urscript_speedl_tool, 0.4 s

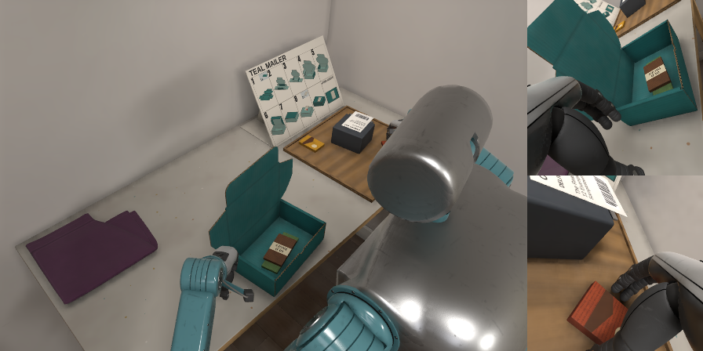R 482 975 1239, -1 100 2, -6 -2 100, 76, tips 15 1 125, 21 92 126, 4 92 126. L -80 844 565, 1 100 8, -13 8 -99, 60, tips 15 -9 124, 21 -84 125, 4 -84 125. Base. Camera 1818, 0 67 74, 100 0 0

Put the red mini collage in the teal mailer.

speedl(in_tool([0.000, 0.000, 0.003, 0.00, 0.00, 0.00]), a=5) # right
rq_move(105) # right
set_thumb([0.000, 0.010, -0.001]) # right
set_index([0.000, -0.012, 0.000]) # right
set_middle([0.000, -0.015, 0.000]) # right
speedl(in_tool([0.000, 0.000, 0.000, 0.00, 0.00, 0.00]), a=5) # left
rq_move(96) # left
set_thumb([0.000, 0.000, 0.000]) # left
set_index([0.000, 0.000, 0.000]) # left
set_middle([0.000, 0.000, 0.000]) # left
set_base([0.000, 0.000, 0.000])
